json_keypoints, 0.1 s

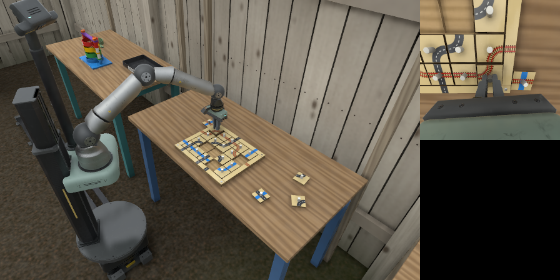R 681 55 825, 0 0 -100, -49 87 0, 10. Base. Camera 285 -1169 1809, 22 74 -64, 96 -28 0
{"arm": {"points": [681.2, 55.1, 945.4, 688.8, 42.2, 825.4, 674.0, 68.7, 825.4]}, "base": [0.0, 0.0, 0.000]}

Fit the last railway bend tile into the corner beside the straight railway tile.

{"arm": {"points": [681.2, 55.1, 937.4, 686.3, 46.6, 817.4, 676.5, 64.3, 817.4]}}
